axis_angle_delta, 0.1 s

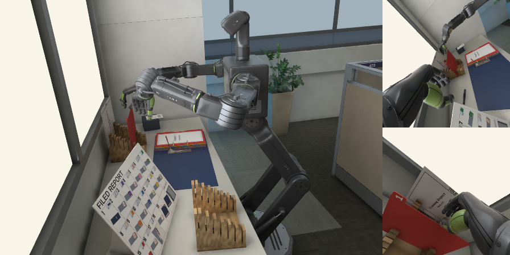R 631 -184 284, 30 3 -96, 95 12 30, 12, tips 15 33 124, 21 60 125, 4 60 125, -13 61 122, -27 63 109. L 442 274 392, 9 -23 -97, -34 91 -25, 29, tips 15 -25 124, 21 -69 125, 4 -69 125, -12 -70 122, -27 -72 109. Base. Camera 244 1375 775, 3 -92 -38, -100 0 -7

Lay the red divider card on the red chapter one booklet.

right position: 0.1 0.0 -2.0; rotation: 0.50 -0.26 -0.83 1.6; gripper: 1.2; thumb: 0.0 0.0 0.0; index: 0.0 0.0 0.0; middle: 0.0 0.1 0.0; ring: 0.0 0.0 0.0; little: 0.0 0.0 -0.1
left position: 0.0 0.0 0.0; gripper: 2.9; thumb: 0.0 0.0 0.0; index: 0.0 0.1 0.0; middle: 0.0 0.0 0.0; ring: 0.0 -0.1 0.0; little: 0.0 0.0 0.0
base: 0.0 0.0 0.0
